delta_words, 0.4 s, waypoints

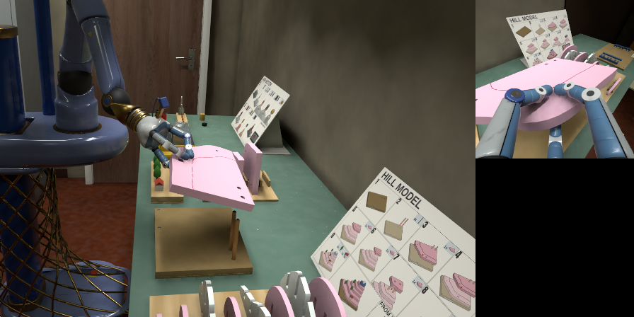R -94 376 932, 80 38 -47, -60 46 -65, 15, tips 0 -13 144, 11 1 142, -19 13 147. Base. Camera 617, 3 36 93, 100 -9 0

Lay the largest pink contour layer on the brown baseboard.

R down 8 near 1 tipaway 1 cw 1 tipright 1 close 15t499506497i492502497m516486491 B500500500
